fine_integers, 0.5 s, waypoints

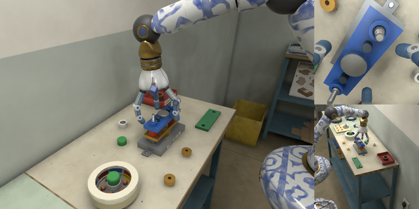R 549 114 89, -12 -3 -99, 99 5 -12, 98, tips 0 -63 147, 46 27 146, -47 27 147. Base. Camera 252 610 431, 46 -75 -47, -86 -52 0
54877,11403,8883,-21146,-22292,1568,9788,0,-6294,14668,4646,2717,14637,-4661,2739,14688,0,0,0

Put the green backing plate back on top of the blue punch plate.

53285,9239,14565,-16461,-26021,1031,10387,0,-6279,14666,5286,3071,14629,-5259,3038,14690,-1,-10,-1
